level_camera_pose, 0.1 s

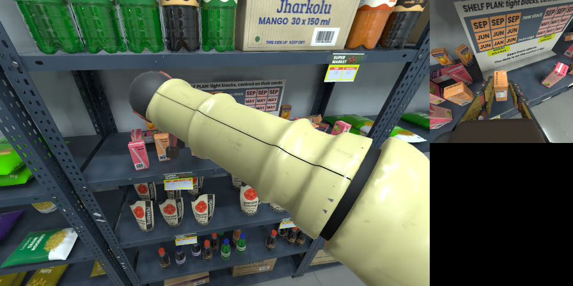R -61 274 493, 14 66 74, 99 -2 -16, 35. Base. Head -10 32. Camera 396, 0 53 85, 100 0 0
R485568373514566574599498484035 B500500500 E500500

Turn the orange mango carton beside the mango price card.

R485568373501567575600499500000 E500501
